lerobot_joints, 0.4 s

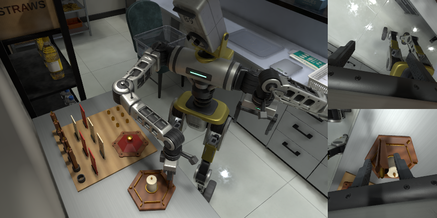R joints 86 4 -96 80 -93 83 -32, 435 50 154, 0 0 -100, 95 31 0, 48. L joints 109 81 -69 143 125 -110 69, 220 271 354, 0 0 -100, 0 -100 0, 110. Torso joints 470. Base. Camera 925 259 1010, -65 -33 -69, -48 88 3
{"right_j1.pos": 85.9, "right_j2.pos": 3.8, "right_j3.pos": -96.4, "right_j4.pos": 79.5, "right_j5.pos": -92.7, "right_j6.pos": 82.7, "right_j7.pos": -32.0, "right_grip.pos": 43, "left_j1.pos": 108.9, "left_j2.pos": 80.9, "left_j3.pos": -68.7, "left_j4.pos": 142.7, "left_j5.pos": 125.3, "left_j6.pos": -110.4, "left_j7.pos": 69.0, "left_grip.pos": 100, "t1.pos": 470.0, "forward.pos": 0.0, "left.pos": 0.0, "turn_left.pos": 0.0}

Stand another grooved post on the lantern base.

{"right_j1.pos": 88.5, "right_j2.pos": 4.2, "right_j3.pos": -94.5, "right_j4.pos": 80.4, "right_j5.pos": -90.6, "right_j6.pos": 85.3, "right_j7.pos": -31.8, "right_grip.pos": 43, "left_j1.pos": 108.9, "left_j2.pos": 80.9, "left_j3.pos": -68.7, "left_j4.pos": 142.7, "left_j5.pos": 125.3, "left_j6.pos": -110.4, "left_j7.pos": 69.0, "left_grip.pos": 100, "t1.pos": 470.2, "forward.pos": -0.1, "left.pos": 0.0, "turn_left.pos": 0.0}
